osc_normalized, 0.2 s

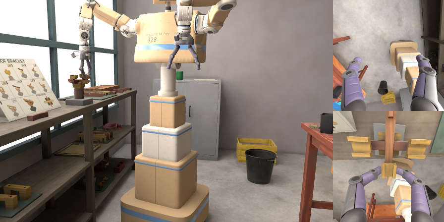R 293 -417 1000, -2 3 -100, -98 -22 1, 27, tips 0 -21 145, 0 22 146. L 411 273 1066, 0 0 -100, 0 -100 0, 126, tips 0 75 146, 0 -74 147. Base. Camera 1616 779 1078, -89 -43 -17, -44 90 1

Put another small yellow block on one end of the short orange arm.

[0.000, 0.000, 0.000, 0.000, 0.000, 0.000, 0.79, 0.000, -0.144, 0.069, 0.000, 0.213, 0.128, 0.000, 0.000, 0.000, 0.000, 0.000, 0.000, -1.00, 0.000, 0.000, 0.000, 0.000, 0.000, 0.000, 0.000, 0.000, 0.000]
